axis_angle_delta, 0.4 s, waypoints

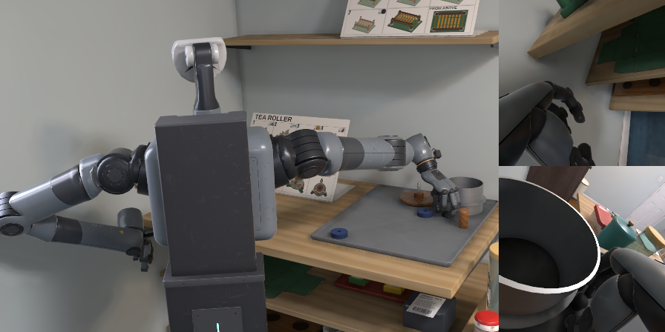R 460 -691 822, 0 0 -100, -87 -49 0, 34, tips 17 21 123, 26 72 124, 6 72 124, -13 40 66. L 401 258 722, 0 0 -100, -100 -9 0, 16, tips 18 -24 107, 26 -69 109, 6 -44 75, -13 -40 67. Base. Camera -1278 -102 1530, 96 1 -29, -1 -100 -7

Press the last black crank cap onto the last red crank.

right position: -0.1 0.0 0.2; rotation: -0.28 0.15 -0.95 0.1; gripper: 2.2; thumb: 0.0 0.5 0.0; index: 0.0 -0.7 0.0; middle: 0.0 -0.9 0.0; ring: 0.0 0.0 0.0
left position: 0.0 0.0 0.0; gripper: 1.6; thumb: 0.0 0.0 0.0; index: 0.0 0.1 0.0; middle: 0.0 0.0 -0.1; ring: 0.0 0.0 0.0
base: 0.0 0.0 0.0
